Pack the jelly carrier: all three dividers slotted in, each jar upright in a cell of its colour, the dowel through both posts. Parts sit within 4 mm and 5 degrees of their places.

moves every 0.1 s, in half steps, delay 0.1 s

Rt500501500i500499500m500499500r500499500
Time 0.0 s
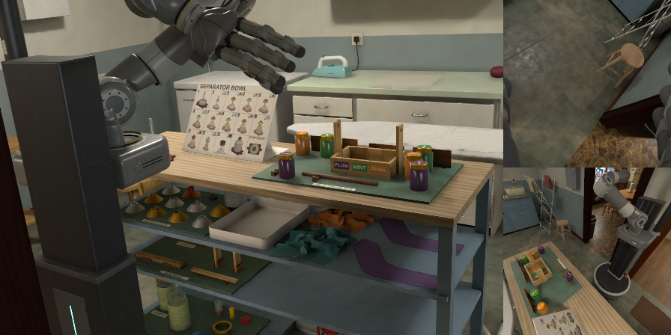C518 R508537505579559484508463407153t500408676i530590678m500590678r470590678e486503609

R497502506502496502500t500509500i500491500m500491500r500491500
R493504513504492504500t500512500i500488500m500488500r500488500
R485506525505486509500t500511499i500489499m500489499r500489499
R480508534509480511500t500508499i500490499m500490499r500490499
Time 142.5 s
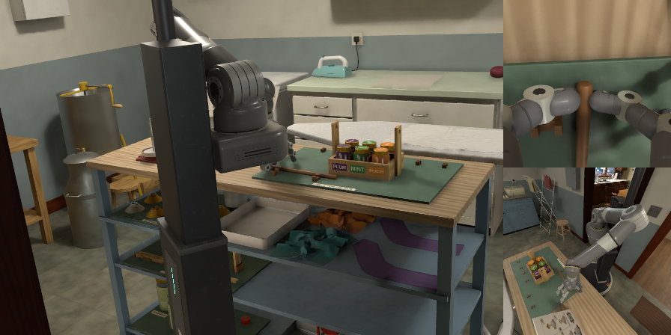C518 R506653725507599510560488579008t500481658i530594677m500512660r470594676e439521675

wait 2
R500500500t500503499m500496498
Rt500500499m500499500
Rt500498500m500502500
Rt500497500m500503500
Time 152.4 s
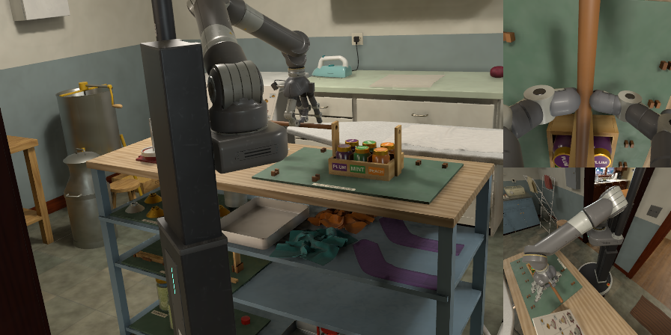C518 R534619737500600500555500583008t500481658i530602674m500513660r470598675e467506678

R513498491
hold
hold
R500500500
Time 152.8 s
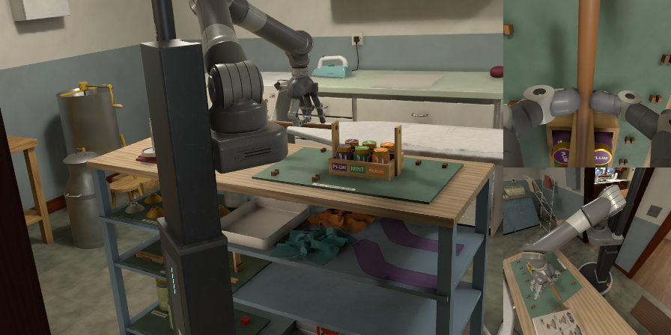C518 R536619736500600500555500583008t500481658i530602674m500513660r470598675e469506678

hold
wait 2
R513500491
R528500481
R539498474
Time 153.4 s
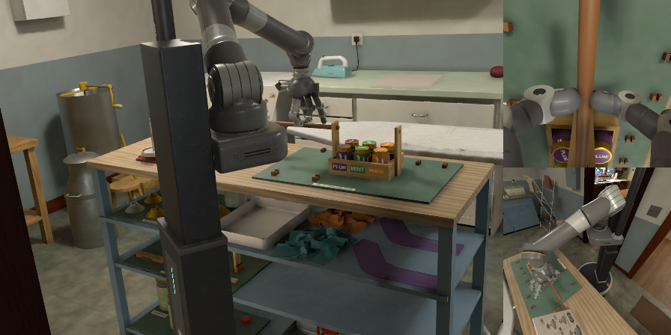C518 R539619734500600500555500583008t500481658i530602674m500513660r470598675e471505678

R543498470e522494500
R548500467e524496502
R548500467e528496501
R547500469e528496499
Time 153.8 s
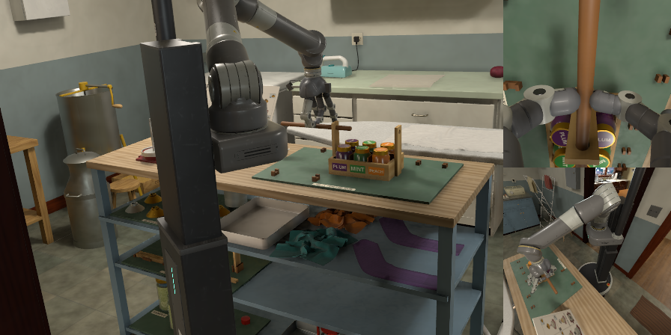C518 R548619728500600500555500583008t500481658i530602674m500513660r470598675e475504679

R545500470e528496499
R537498476e524496500
R526498483e516498500
R513500489
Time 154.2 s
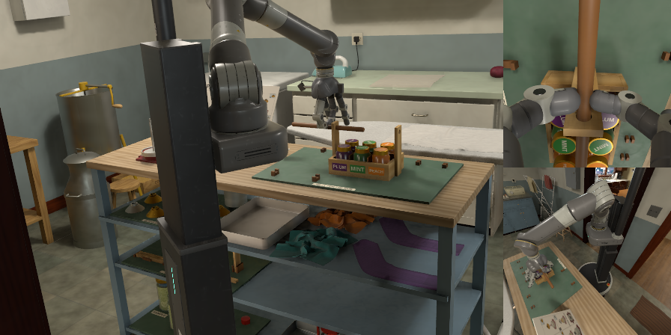C518 R557619722500600500555500583008t500481658i530602674m500513660r470598675e481503679

R504500496
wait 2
Rt500503498i500505497m500494496
Rt500501500i500502499m500498499
Rt500499500i500501500m500501500
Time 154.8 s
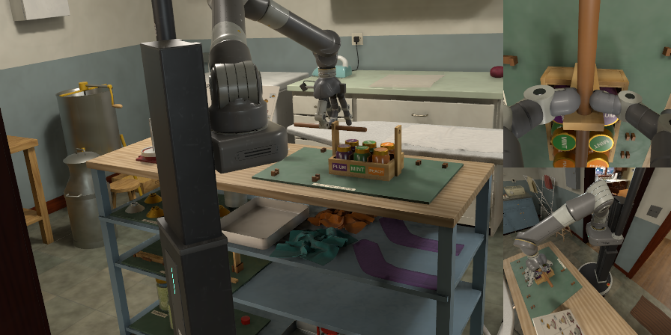C518 R558619721500600500555500583008t500481658i530602674m500513660r470598675e482503678

Rt500498500i500499500m500502500
Rt500496500m500504500
Rt500492500i500508495m500510500r500509495
Rt500494500i500515490m500510500r500516491
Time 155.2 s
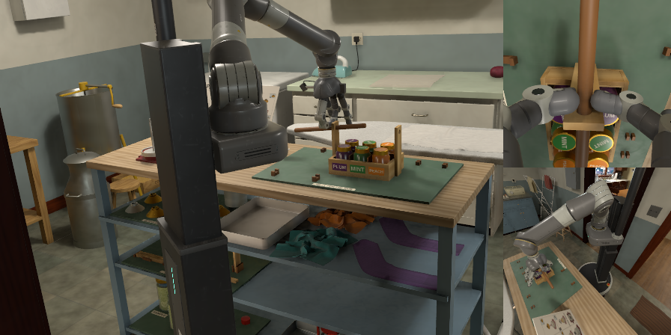C518 R558619721500600500555500583013t500479658i530601674m500515660r470598675e482503678

Ri500518487r500520487
Ri500514489r500517488
Ri500510492r500509492
Ri500506495r500507494
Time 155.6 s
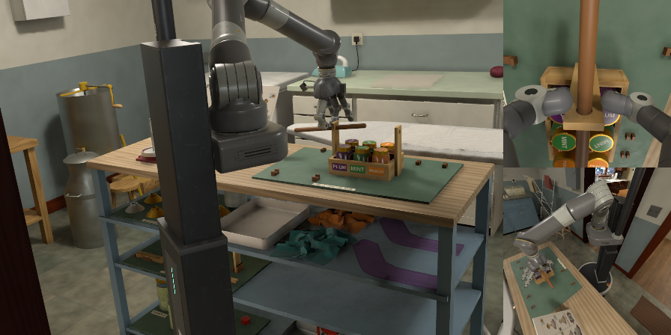C518 R558619721500600500555500583027t500474658i530620661m500524660r470619662e482503678

Rr500505496
Ri500501499r500505496
Rr500503497
hold
